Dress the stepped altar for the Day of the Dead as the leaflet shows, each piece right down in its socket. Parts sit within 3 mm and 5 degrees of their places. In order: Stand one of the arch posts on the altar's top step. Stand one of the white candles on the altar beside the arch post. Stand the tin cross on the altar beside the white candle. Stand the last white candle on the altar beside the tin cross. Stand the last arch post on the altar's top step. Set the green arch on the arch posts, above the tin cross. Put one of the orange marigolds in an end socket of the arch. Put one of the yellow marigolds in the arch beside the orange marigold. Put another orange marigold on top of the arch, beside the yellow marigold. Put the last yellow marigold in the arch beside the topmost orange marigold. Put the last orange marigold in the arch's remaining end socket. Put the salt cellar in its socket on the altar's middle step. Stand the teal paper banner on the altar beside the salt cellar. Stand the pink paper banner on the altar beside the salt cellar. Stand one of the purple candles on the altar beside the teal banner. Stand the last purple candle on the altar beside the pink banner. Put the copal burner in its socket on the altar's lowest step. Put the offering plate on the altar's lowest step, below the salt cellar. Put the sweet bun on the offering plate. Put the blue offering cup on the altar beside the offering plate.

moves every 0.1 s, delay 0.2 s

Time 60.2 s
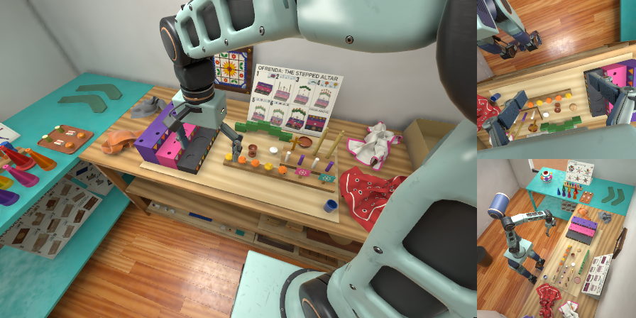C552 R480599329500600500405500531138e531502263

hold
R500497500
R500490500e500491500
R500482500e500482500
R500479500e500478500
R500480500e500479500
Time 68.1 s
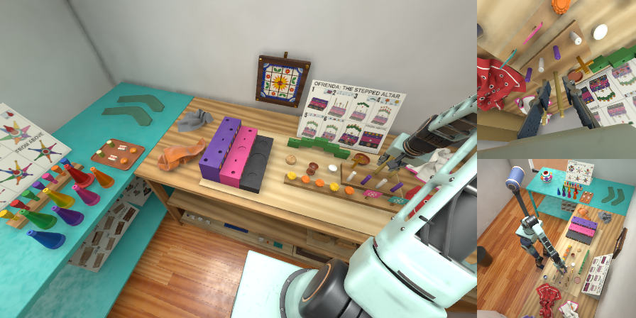C552 R650649354527592530426500567031e586525287

R504505506
R501502503
hold
R500500500
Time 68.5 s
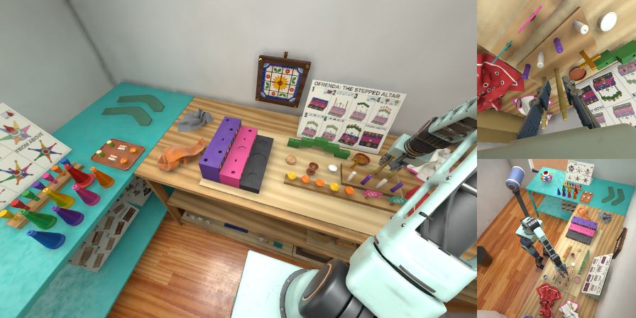C552 R652651356527591530426500567031e588528289

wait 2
R502504503
R504508506
R507513510
R510514513
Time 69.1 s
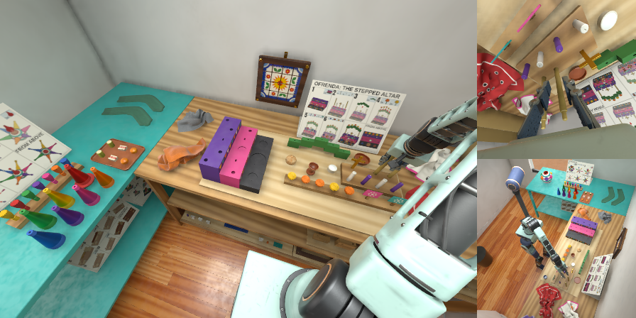C552 R653652357527591530426500567031e589530291

R510513512
R508510509
R505507506
R504504504
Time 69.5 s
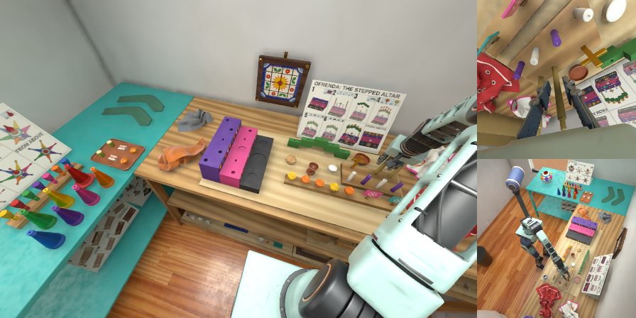C552 R657658362527592530426500567031e592536295

R502502502
hold
hold
R500500500
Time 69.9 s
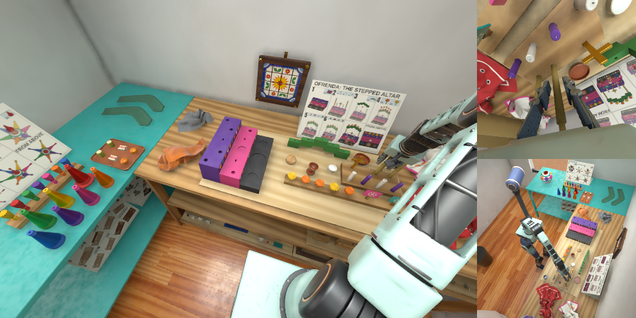C552 R658660364527591530426500567031e593538295

hold
hold
hold
R500500500500500500468
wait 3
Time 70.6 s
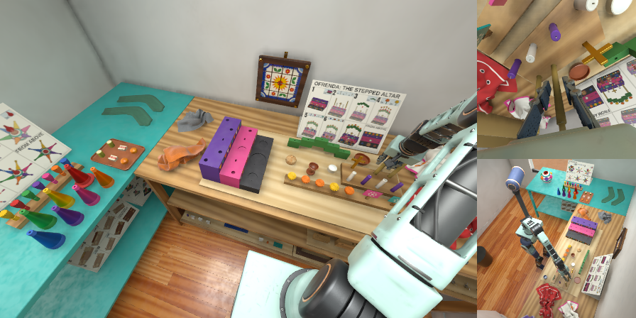C552 R658660364527591530426500567024e593538295

hold
hold
R500497500
R500491500
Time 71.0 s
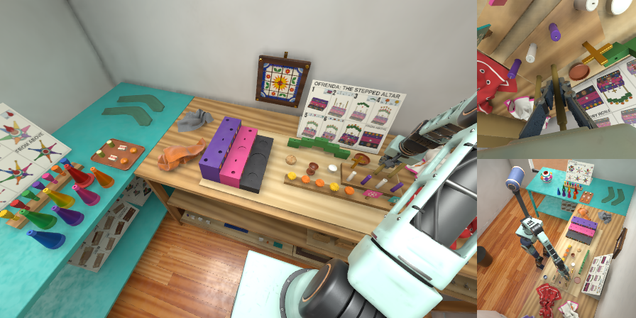C552 R658660364527591530426500567015e593538295

R499483501
R498476503
R491472511500499500500
R480472522499498500500
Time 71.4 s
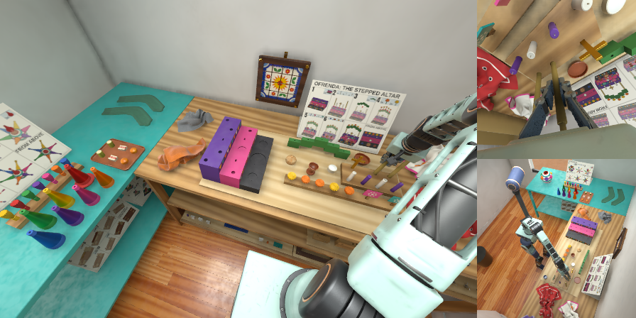C552 R658653364527591530426500567015e591534294

R471475530499496500500
R467480534500495500500
R465483534500494500500
R462485533500493500500
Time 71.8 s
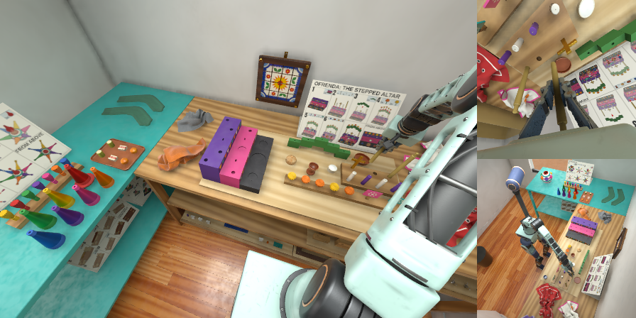C552 R645641378525592531422500562015e582530297

R460486532501493500500
R460487531501492500500
R459488530500491500500
R457489530500491501500
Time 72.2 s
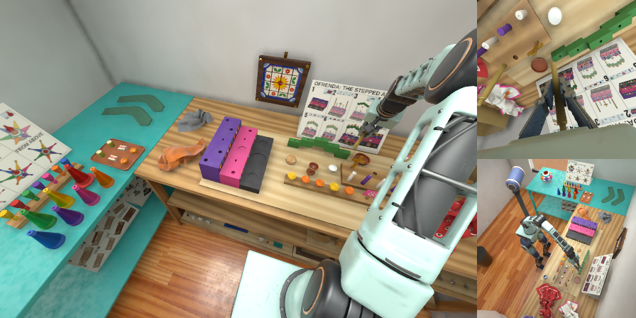C552 R630636390522591534416500554015e574529301

R456490528500491501500
R455491527500491500500
R454491526500491500500
R454492524500491500500
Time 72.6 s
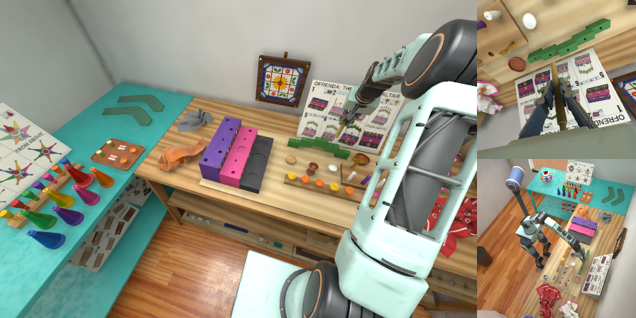C552 R610631403517592536409500542015e567529305

R453492523501490500500
R452492522501490500500
R451492521500490501500
R451493520500490501500
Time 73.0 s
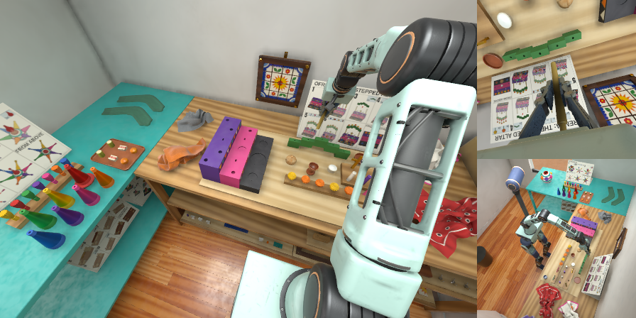C552 R587627414511591539404500527015e561529308

R452493518501490500500
R450494517500490500500
R450495515500490500500
R449495514500490500500
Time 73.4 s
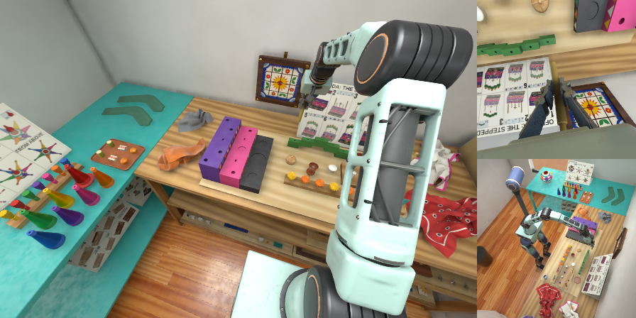C552 R566624422505592540401500512015e554531311

R449494512501491500500
R448495511501491501500
R448497510500492501500
R448497509500492500500
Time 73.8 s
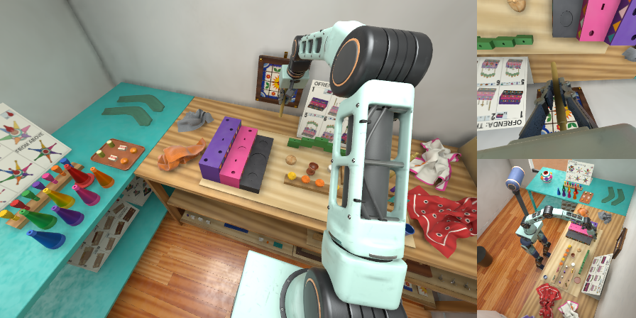C552 R546622427500591541400500500015e547534314

R448497506500492500500
R447498504500492500500
R447498503500493500500
R447499502501494500500
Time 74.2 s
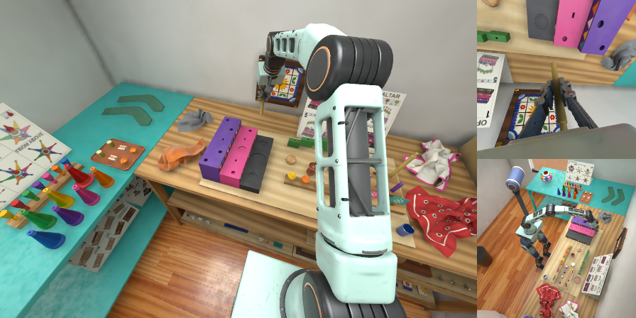C552 R523621430495592540401500487015e538537317

R448501500501495501500
R448502498500496501500
R451505496500497500500
R458507495
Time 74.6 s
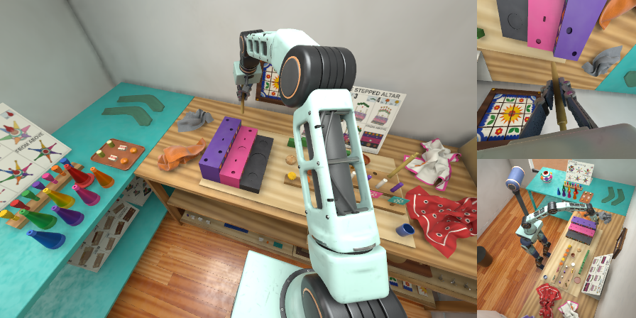C552 R497622430491591539402500479015e528541319

R472510496
R486512498
R495513499
R499510500
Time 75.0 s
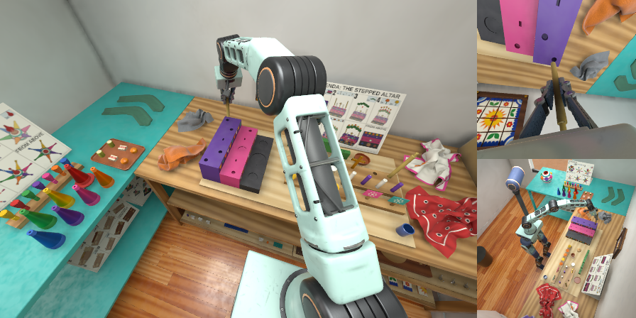C552 R486626428492591540402501479015e520544319

R500506500
hold
hold
hold
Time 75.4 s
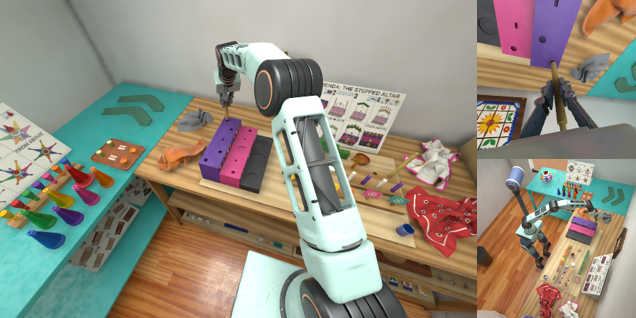C552 R486629428492591540402500479015e520545320

R500500500
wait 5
R501501501
R501502502
R501504501
R500504500
R500505500
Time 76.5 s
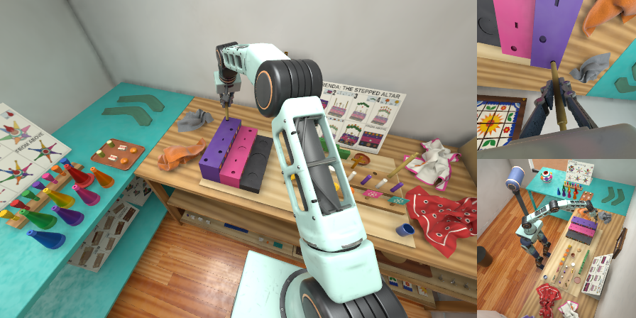C552 R487630429492591540402500479015e520546320

R500506500
R500509500
R500512500
R500513500
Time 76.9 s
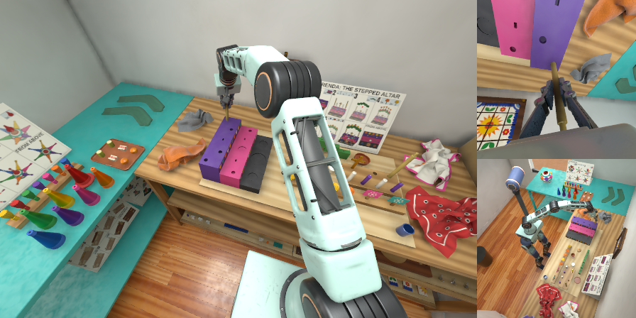C552 R487632429492591540402500479015e520547321

R500512500
R500509499
R500506499
R500503500
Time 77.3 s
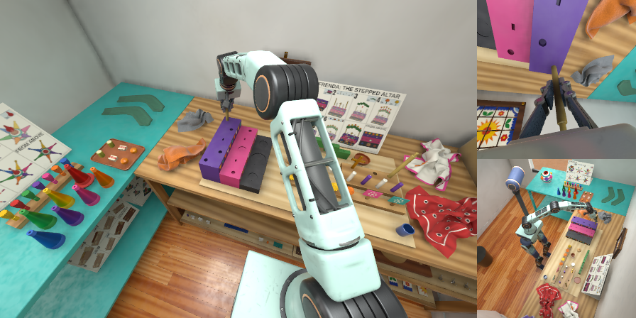C552 R487638429492591540402500479015e520548321

R500501500499500500500
hold
hold
R500501499500500500517
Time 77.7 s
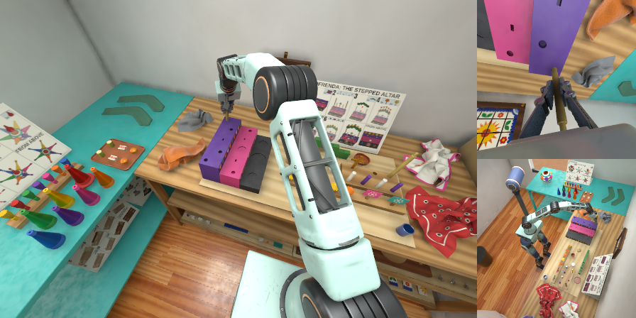C552 R487638429492591540402500479015e520549322

hold
R500500501
hold
R500499499
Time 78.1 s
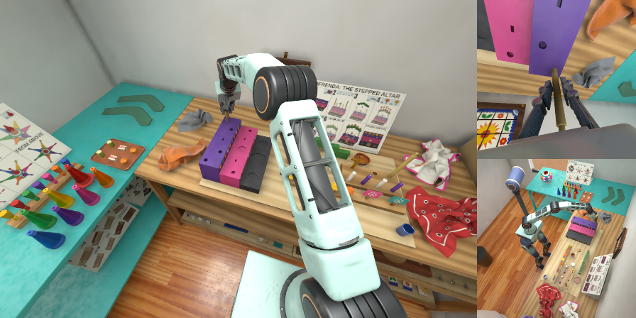C552 R487639429492591540402500479032e520549322

R501497495
R503493489
R505487480
R508483473
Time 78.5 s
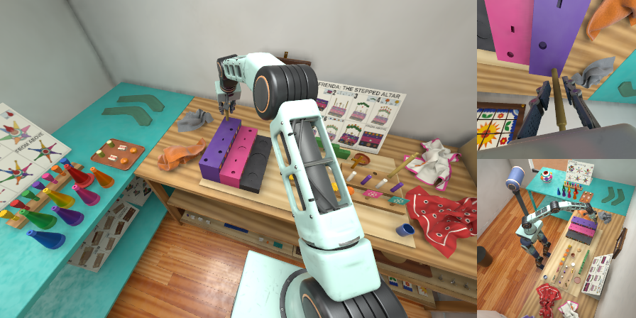C552 R487638427492591540402500479032e520546320

R516484468499501500500
R525487466499502500500
R534492466499504500500
R541497467498506500500
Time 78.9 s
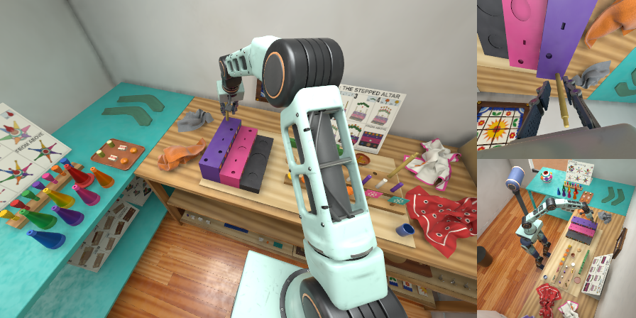C552 R492631415492591540402500480032e525530310

R545501470497508500500
R547503472497509499500
R548504474497509499500
R549505475498510500500
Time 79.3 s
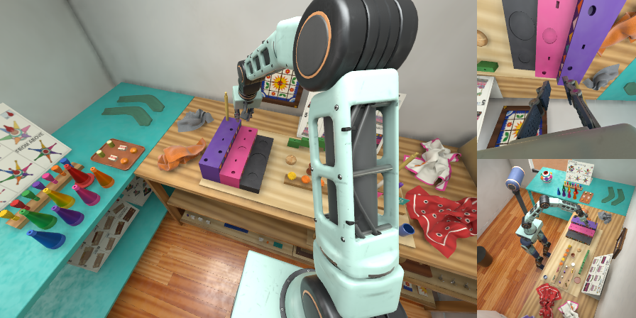C552 R510630401496592539401500490032e532519300

R548506475498511500500
R549507475497511499500
R549507477497511499500
R550508477497512500500
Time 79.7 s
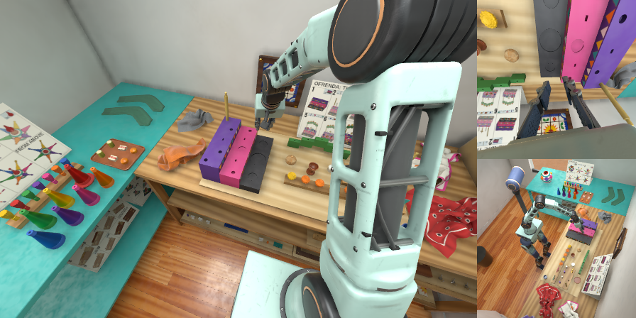C552 R532632390502593537400500505032e538514294

R549509477497511500500
R550509478498511500500
R550510479498512500500
R549510479498512500500
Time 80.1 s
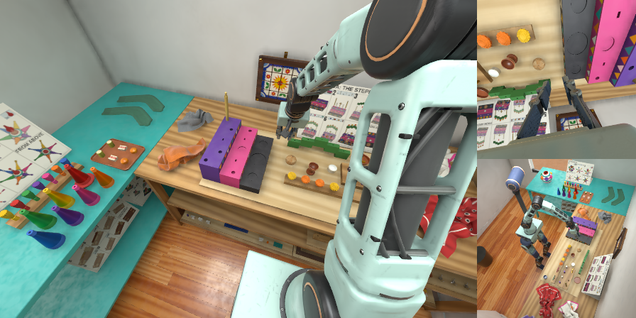C552 R553636379507594533402500522032e544512290

R549511479498511500500
R550511479498510500500
R550512479498510501500
R550513480498510501500
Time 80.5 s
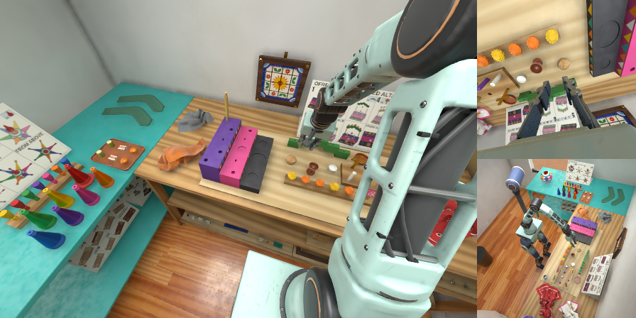C552 R578641369513595528408500540032e551513290

R549513481498510500500
R550514481498509500500
R549516481499508500500
R548517483499507500500
